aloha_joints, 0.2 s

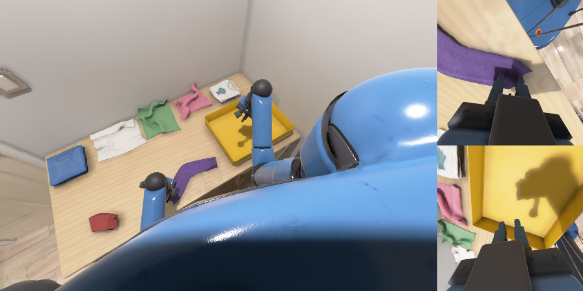R joints 24 9 111 13 -111 42, 485 -344 172, 22 13 -97, -84 -48 -25, 20. L joints -23 -15 111 0 -96 -111, 321 111 26, 1 0 -100, -72 70 -1, 28. Torso joints 726. Base. Camera 87 -27 851, 40 -19 -89, -43 -90 0
[-0.408, -0.262, 1.946, 0.000, -1.678, -1.936, 0.30, 0.415, 0.165, 1.939, 0.221, -1.940, 0.735, 0.21, 0.726, 0.000, 0.000, 0.000]

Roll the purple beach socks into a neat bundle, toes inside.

[-0.408, -0.262, 1.924, 0.001, -1.657, -1.936, 0.30, 0.415, 0.165, 1.939, 0.221, -1.940, 0.735, 0.21, 0.726, 0.000, 0.000, 0.000]
